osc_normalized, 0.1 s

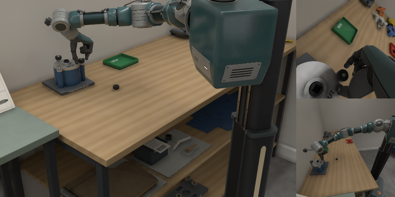R 380 -643 117, 0 0 -100, -79 -62 0, 25, tips 14 19 124, 15 76 125, 6 43 68, -10 41 59, -22 40 53. Base. Camera 514 959 731, -23 -86 -45, -97 26 1

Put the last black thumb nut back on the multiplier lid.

[0.000, 0.000, 0.000, 0.000, 0.000, 0.000, 0.38, 0.000, 0.000, 0.000, 0.000, -0.008, 0.002, 0.000, 0.004, 0.008, 0.000, 0.000, 0.000, -0.006, 0.000, 0.003, 0.000, 0.000, 0.000]
